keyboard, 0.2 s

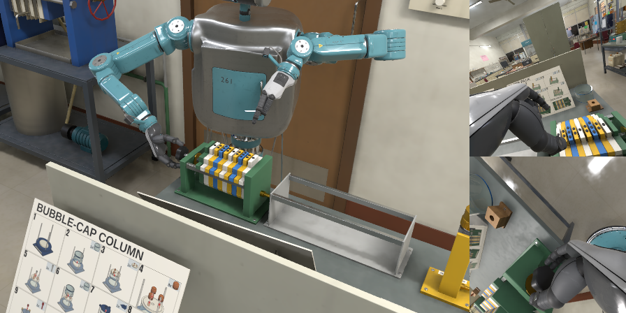R -154 862 1380, 86 0 -51, -3 100 -5, 60, tips 16 9 124, 21 85 126, 4 84 125. L 83 672 1295, -41 91 -7, 23 17 96, 42, tips 15 -8 124, 15 -85 126, 6 -43 74. Base. Camera 961, 1 53 85, 100 -2 0

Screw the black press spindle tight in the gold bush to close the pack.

R> d1 r1 k16 j9 x1 L> x1
